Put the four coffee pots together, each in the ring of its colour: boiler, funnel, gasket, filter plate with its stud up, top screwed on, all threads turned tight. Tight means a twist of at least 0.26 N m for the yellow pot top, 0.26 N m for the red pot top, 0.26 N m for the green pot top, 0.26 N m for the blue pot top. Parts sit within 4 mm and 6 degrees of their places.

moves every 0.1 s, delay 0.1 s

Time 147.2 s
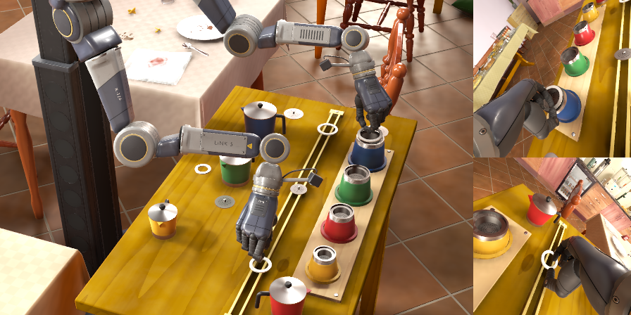C536 R512780549500600500464500407007t517531606i518563608m506544574r490540566l478539560e443729584 L582764649500600500460500591000t518463606i519446608m507455564r490457557l478459552e502721700

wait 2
L500500500501500503500
L500501500502499506500
L500501501502499506500
L500502501501500505500
L500502501
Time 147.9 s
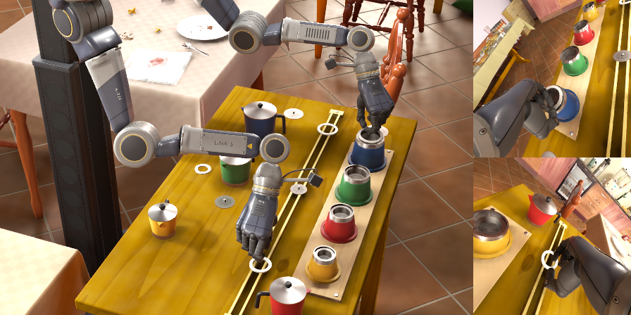C536 R512780549500600500464500407007t517531606i518563608m506544574r490540566l478539560e442729584 L582765649492600503459494591000t518463606i519446608m507455564r490457557l478459552e505718699

L499502500
L499502499
Lt500497498
Lt500499499i500501499
Lt500501500i500499500
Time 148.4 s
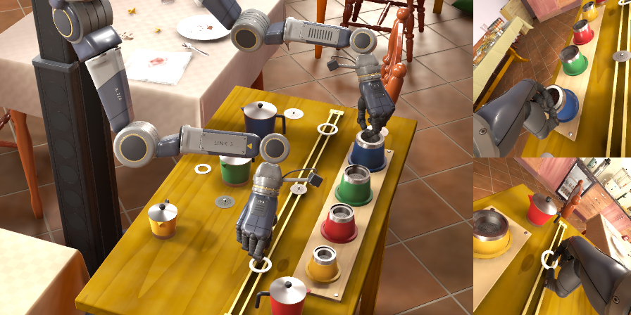C536 R512780549500600500464500407007t517531606i518563608m506544574r490540566l478539560e442729584 L582766648491600503459494591000t518464606i519447608m507455564r490457557l478459552e507717698

Lt500502500i500497500
L499499500t500504500i500496500
Lt500504500i499493500m500501503r500502502l500501502
Lm500500506r500502504l501502503
Lm500500506r500503505l501502505
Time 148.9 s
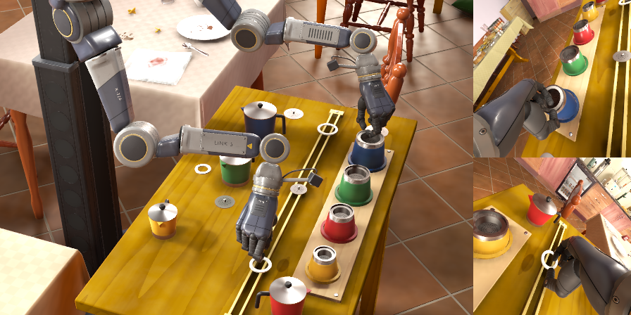C536 R512780549500600500464500407007t517531606i518563608m506544574r490540566l478539560e442729584 L582766648491600503459494591004t518467606i519441607m507456565r490458558l478459553e507717698

L499498501m500500506r500501506
L499494501499500497500m500501505l500500504
L498489501498500494500r500499503
L497488501498500494500r500500502l500500502
L498489501499500495500r500500502
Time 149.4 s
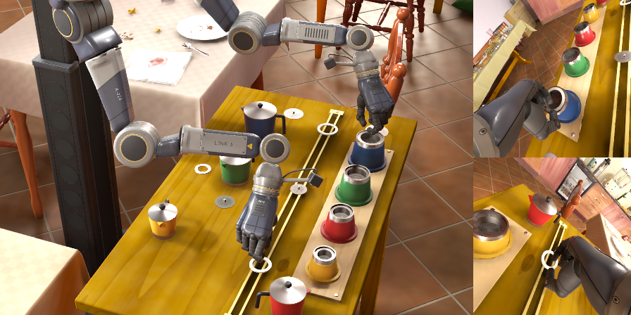C536 R512780549500600500464500407007t517531606i518563608m506544574r490540566l478539560e442729584 L582763648496600501459498591005t518468606i518439608m507457573r490459565l478461558e505719699

L499493500499500497500
hold
hold
R499505499
R499511498 L498499501
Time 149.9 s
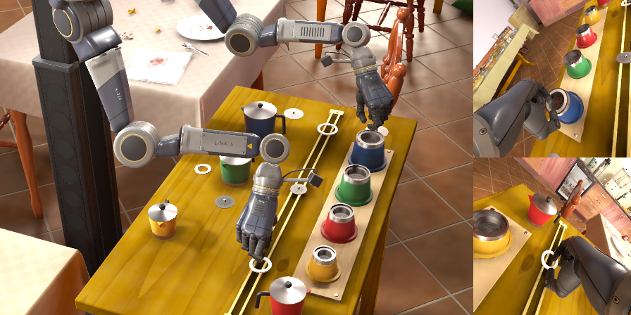C536 R512780549500600500464500407007t517531606i518563608m506544574r490540566l478539560e442729584 L582761648500600500459500591005t518468606i518439608m507457574r490460566l478461559e503721699

R499511499500500501500
R499507500
R499503500
R499501501
hold
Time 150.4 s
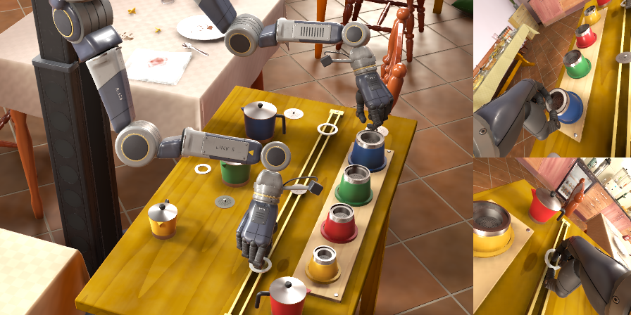C536 R512785549499600500464500407007t517531606i518563608m506544574r490540566l478539560e443729584 L582761648500600500459500591005t518468606i518439608m507457574r490460566l478461559e503721700

Rt500504501i500496500
Ri500495500
Rt500504500i500495500
Rt500503500i501495500
Ri501495500
Ri501495500
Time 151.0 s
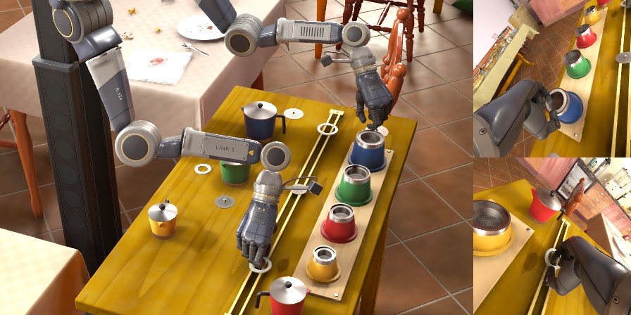C536 R512785549499600500464500407000t518535607i518558608m506544574r490540566l478539560e443729584 L582761648500600500459500591005t518468606i518439608m507457574r490460566l478461559e503721699

Rt500502500i500495500
Rt500503499i500498499
Rt500500498i500498498m500500499r500500499l501500499
Rt501501498m500500497r500500497l501500497
Rt501502498i501496498
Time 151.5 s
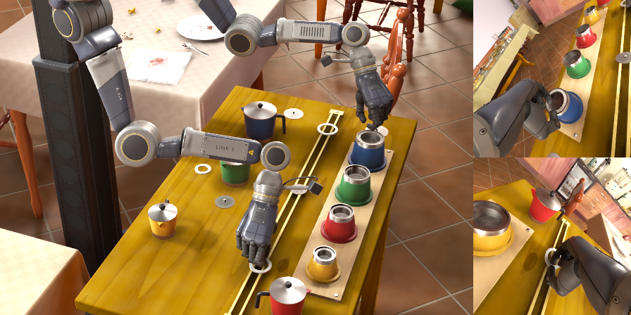C536 R512785549499600500464500407000t517537607i519554609m506544574r490540566l478539560e443729584 L582761648500600500459500591005t518468606i518439608m507457574r490460566l478461559e503721699

Rm500500497r500500497
Rt500503499m500500497r500501497l500501498
hold
hold
R502489502e503496495 L487499499t500501500i499499500
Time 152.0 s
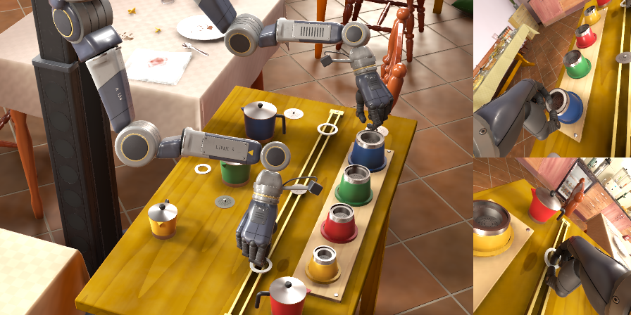C536 R512785549499600500464500407000t518536606i519553608m506544569r490541562l479540556e443729584 L582761648500600500459500591005t518468606i518439608m507457574r490460566l478461559e503721699

R508479506500498499500 L473499498
R522474515500489499500 L456500497
R535474525500480500500 L444500497
R544474531500475501500 L436501496
R549475533500473500500 L434501495
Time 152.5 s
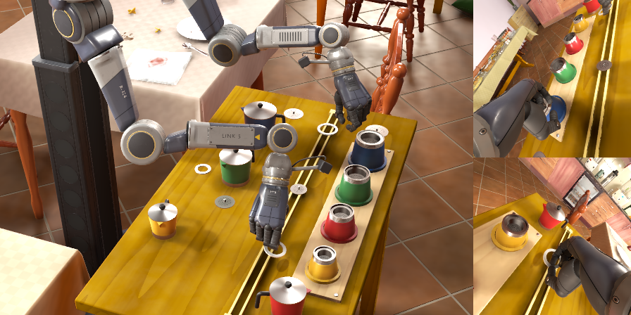C536 R521775555500600500479500402000t517536606i519553608m506544569r490541561l479540556e447726583 L565761647500600500459500591007t518469606i518438608m507457574r490460566l478461559e489731702

R550477533500473500500 L433501495500501501500
R549479532500473499500 L433500495
R547484531500473499500m500500499r500500499l500500499e525481503 L432500495
R541492528500474499500t501504498m500500498r500501498 L433500495501501500500
R524504517500479499500i500496498m500500497l500500498 L433501495
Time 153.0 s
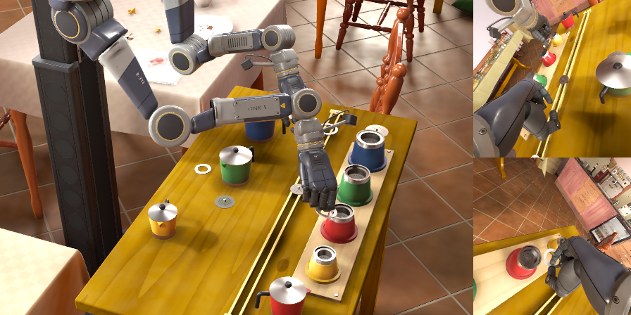C536 R548764572499600500530500404000t517536606i519553608m506544569r490541561l479540555e462717584 L529761644500600500459501591007t518469606i518438608m507457574r490460566l478461559e462740709

R507514506500485499500t501505498r500501498l500501498 L433501495
R499512500500492500500m500501498r500501498 L433501495
R498504499t501504498i501497498 L433503495
Rt501503499r499500500 L436511495
R499500500500500499500m500499501r500499501l501499501 L442521496500501501500
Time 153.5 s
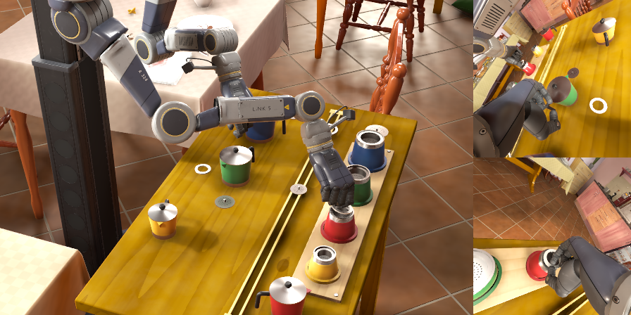C536 R555767577499600499552500414000t517536606i519553608m506545566r490542558l478541553e463716585 L493762642501600500460500592007t518469606i518438608m507457574r490460566l478461559e438739722

Rm500499502r500499502 L460535498
L480545499
L493540500
L498527500
L500513500
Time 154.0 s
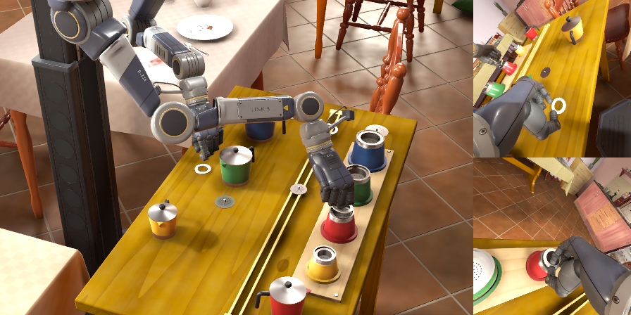C536 R554767577500600499552499414000t517536607i519553608m506544567r490541560l479540554e462717585 L475780640500600501461499592007t518469606i518438608m507457574r490460566l478461559e428733732

hold
hold
hold
hold
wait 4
R498500500504500498500
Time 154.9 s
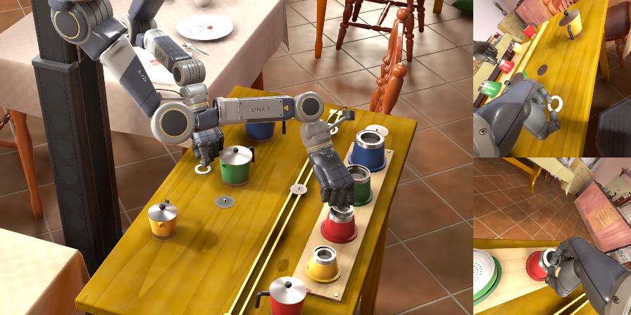C536 R555767577500600499552499414000t517536607i519553608m506544567r490541560l479540554e462717585 L475784640500600501461499592007t518469606i518438608m507457574r490460566l478461559e428733732

R498501500507501497500
R498501499510501495500
R498502500511501494500
R498502499509501495500
R498501500506500496500t501503498i500498499m500500501l500500501
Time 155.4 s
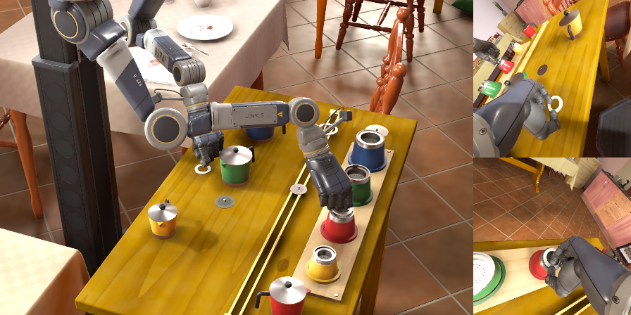C536 R554768577507599513551508414000t517536607i519553608m506544567r490541560l479540554e458720583 L475784640500600501461499592007t518469606i518438608m507457574r490460566l478461559e428733732

R499502500503500498500 L499500501
R499503500
R500502500
R500500499i500498499
Rt500501500i500499500
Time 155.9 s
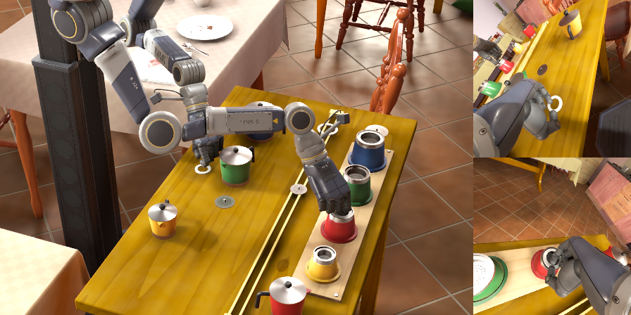C536 R554770577510598518551511415000t518536606i519553608m506544568r490541560l478540555e456721583 L475784640500600501461499592007t518469606i518438608m507457574r490460566l478461559e427733732

R500499500t500499500i500501500
Rt500498500i500502500
Rt500496501i500504500
Rt500495500i499508500m500500502r500500502l500500501
Rt500498500m500499503l500499502
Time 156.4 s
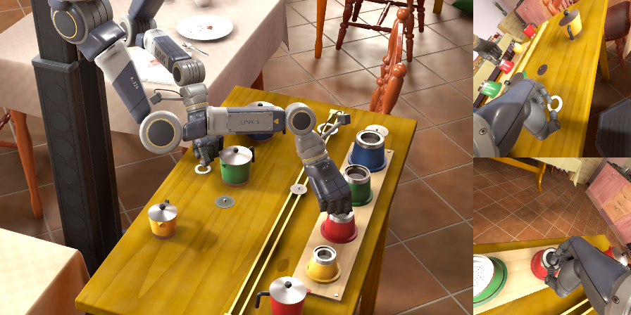C536 R555770576510598518551511415000t518534606i519555608m507544568r490541560l478540555e457721583 L475784640500600501461499592007t518469606i518438608m507457574r490460566l478461559e427733732

Rm500500505r500500503l501499503
hold
R499497501497500501500i500500499r500500502
R499493502494500503500m500500501r500500502l500500502
R500490502491499505500m500500501
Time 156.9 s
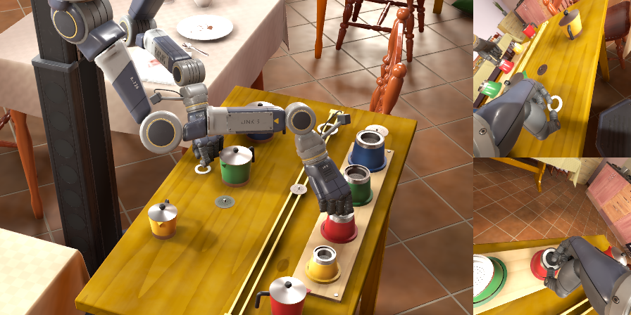C536 R554769576509598517551510414005t518532606i518562608m507543573r490541564l479539558e457721583 L475784640500600501461499592007t518469606i518438608m507457574r490460566l478461559e427733732

R501489502489499506500r500499501
R500490502491500505500r500499501
R500493501494500504500
R499496501
R499498501499500501500
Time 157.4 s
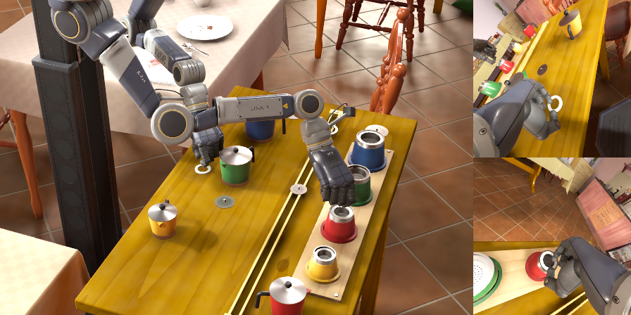C536 R555765576501600502551501414005t518532606i518562608m507543574r490540566l479539560e462717585 L475784640500600501461499592007t518469606i518438608m507457574r490460566l478461559e427733732

hold
R499500500
hold
hold
L499505501
L500511501499500500500
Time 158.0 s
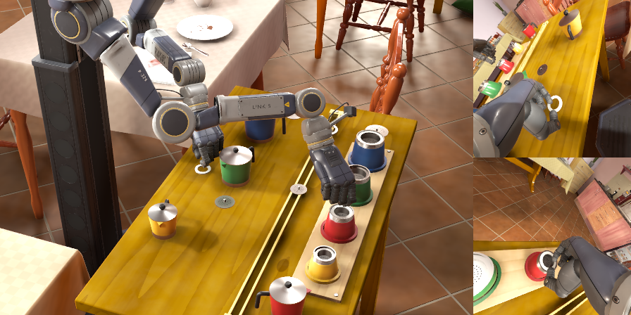C536 R555765576500600501551501414005t518532606i518562608m507543574r490540566l479539560e463716585 L475784640500600500461500592007t518469606i518438608m507457574r490460566l478461559e427733732

L500511501
L500508500
L499504500
L499501500
Lt500496500i500503500
Lt500495500i501504500
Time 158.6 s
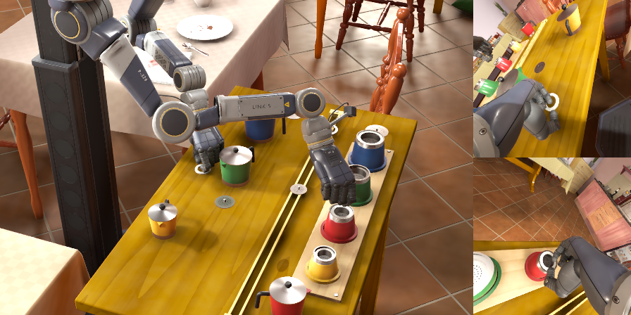C536 R555765576500600501551501414005t518532606i518562608m507543574r490540566l479539560e463716585 L475788640500600500461500592007t518469606i518438607m507457574r490460566l478461559e427733732

hold
Lt500501500i501504500
Lt500503500i500504501
Li500504501
Li500504500
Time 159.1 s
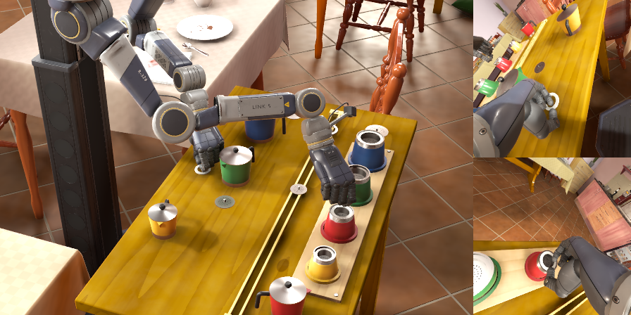C536 R555765576500600501551501414005t518532606i518562608m507543574r490540566l479539560e463716585 L475788640500600499461501592002t518467606i519444607m507457574r490460566l478461559e427733732

Li500505500
Lt500498499i500501499
Lt500495498i500502498m500500498r500500497l500500498
Lt500494498i500502498m500500497l501500497
Lm500500497r500500497
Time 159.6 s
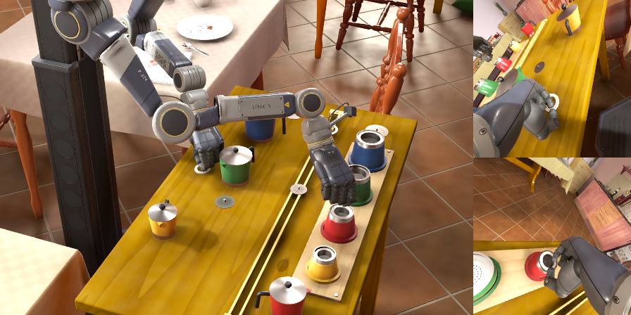C536 R555765576500600501551501414005t518532606i518562608m507543574r490540566l479539560e463716585 L475788640500600500461500592000t518466605i519447606m507457573r490460565l478461558e427733732

Lm500500497r500500497l501499497
Lm500500497r500500497
Lm500500497l500500498
L499499500m500500497r500500497l500500498
L499492500
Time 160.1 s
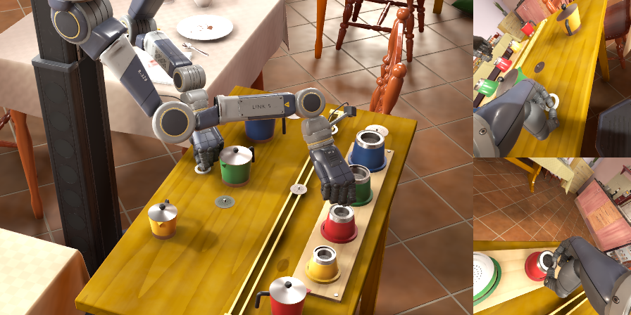C536 R555765576500600501551501414005t518532606i518562608m507543574r490540566l479539560e463716585 L475788641500600500461500592000t517465606i519447607m507457568r490460561l479460554e427733732

L499482500i501504499m500500497r500499497l500499498
L499470501
L499462501
L499460501t501496499i501505498m500499499r500499499l500499499
L499463500
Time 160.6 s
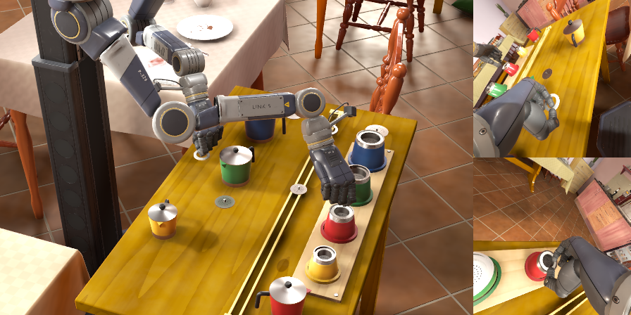C536 R555765576500600501551501414005t518532606i518562608m507543574r490540566l479539560e463716585 L475774641500600500461500592000t517465606i520447608m507457565r490459557l478459552e427733732

L500472500
L499483500
L499492500
L499497501
hold
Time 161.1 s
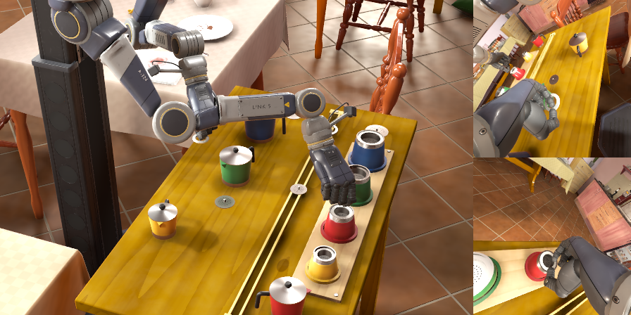C536 R555765576500600501551501414005t518532606i518562608m507543574r490540566l479539560e463716585 L475763641500600500461500592000t518465607i520448608m507456564r490458557l478458551e431735730

hold
B500499500
B504493500
B510481500
B517468500
B522457500
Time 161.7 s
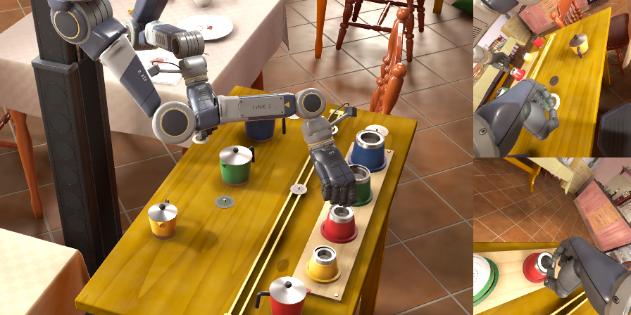C536 R555764574500600500551500414005t518532606i518562608m507543574r490540566l479539560e463716581 L475763638500600499461501592000t518465607i520448608m507456564r490458557l478458551e431735726

B526451501
B527449501
B526451500
B522458500
B517468500
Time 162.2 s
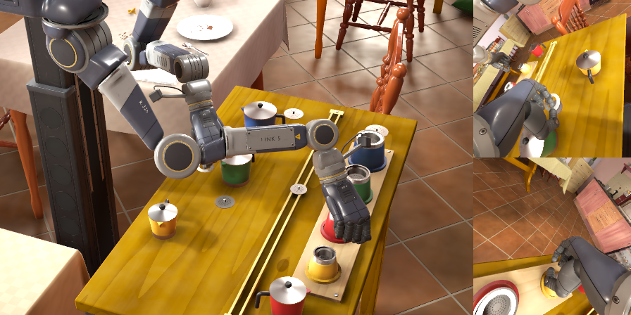C536 R559765543500600501551501414005t518532606i518562608m507543574r490540566l479539560e467716552 L479764607500600500461500592000t518465607i520448608m507456564r490458557l478458551e434735698

B510481500
hold
hold
hold
hold
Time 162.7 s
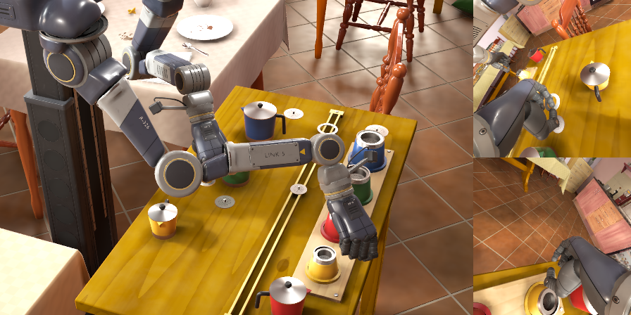C536 R560765533500600501551501414005t518532606i518562608m507543574r490540566l479539560e468716542 L480764598500600500461500592000t518465607i520448608m507456564r490458557l478458551e435735688

R500501497500500500500
hold
hold
hold
hold
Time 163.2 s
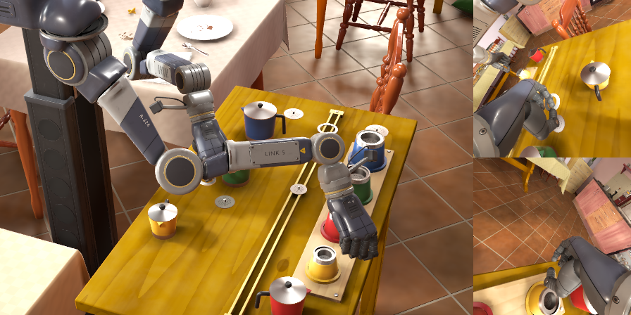C536 R560765533500600501551501414005t518532606i518562608m507543574r490540566l479539560e468716542 L480764597500600500461500592000t518465607i520448608m507456564r490458557l478458551e435735687

hold
R490498496500496500500 L508500493500499500500
R478497491500492500500 L517500485
R464497486500488500500 L528500475500498500500
R454495483500484500500 L536501468500497500500
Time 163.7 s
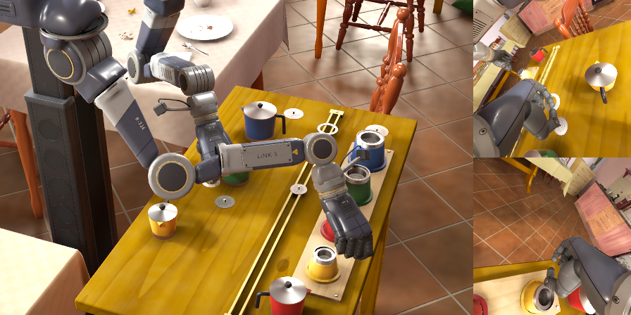C536 R555764532500600500556500417005t518532606i518562608m507543574r490540566l479539560e463720539 L484764595500600500460500592000t518465607i520448608m507456564r490458557l478458551e440737684

R447493480500483500500 L542501464500496500500
R445493479500483500500e440523500 L545500462500496500500
R444493479500482500500 L546500462499497499500t502495498i500504497m500499499r499499499
R444493479500482500500 L546500461499497499500
R448493481500482500500 L545500461499497500500
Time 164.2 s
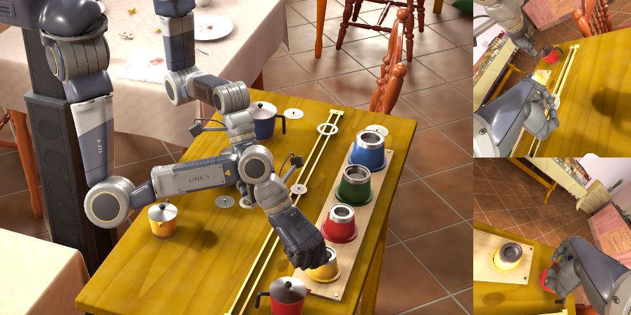C536 R528761521500600500579500439005t518532606i518562608m507543574r490540566l479539560e431733538 L506764575500600500454500589000t518465607i520448608m507456564r490458557l478458551e467741665

R454494483500483500500 L545500461499497500500
R466496487500486501500 L546501462499496499500
R478497492499490501500 L545502462499496499500
R489499496499494501500 L542503465499497499500
R496500500 L536504470499497499500
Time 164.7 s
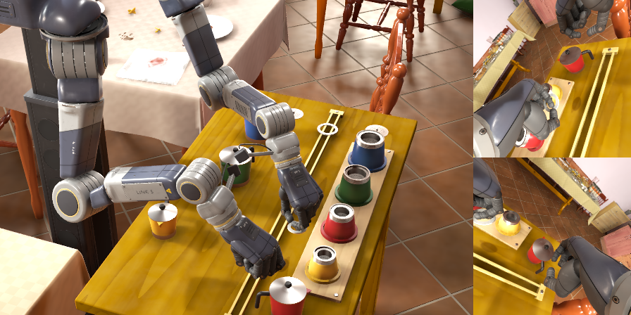C536 R507758513501600500593499462005t518532606i518562608m507543574r490540566l479539560e416738550 L531765553499600500449499586000t518466607i519448608m507455563r490458556l478458551e489731646

L523508480499497499500
L510511491
L502508498
hold
L499500501
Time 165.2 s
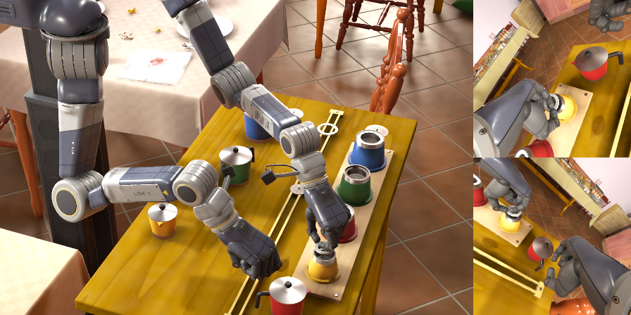C536 R506759513500600500593500464005t518532606i518562608m507543574r490540566l479539560e416738550 L543769544500600500445500584000t518466607i519448608m507455563r490457556l478458551e496723637

hold
hold
hold
R499499501
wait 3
L500500501503500502500
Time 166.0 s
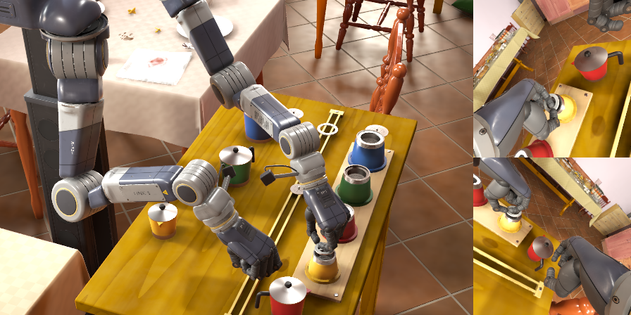C536 R506759513500600500593500464005t518532606i518562608m507543574r490540566l479539560e416738550 L543769543500600500446500584000t518466607i519448608m507455563r490457556l478458551e495723637

L500501501507500503500
L500501500509500503500
L500502500510500504500
L500501500509500503500
L500500501506500502500
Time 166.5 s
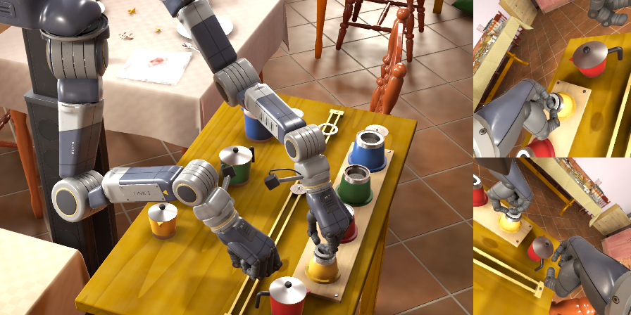C536 R506759513500600500593500464005t518532606i518562608m507543574r490540566l479539560e416738550 L543770544495599512446487583000t518466607i519448608m507455563r490457556l478458551e498717630

L499502502t500494497
L500502501
L500502500
Lt500496498i500503498
Lt500499499i500501499
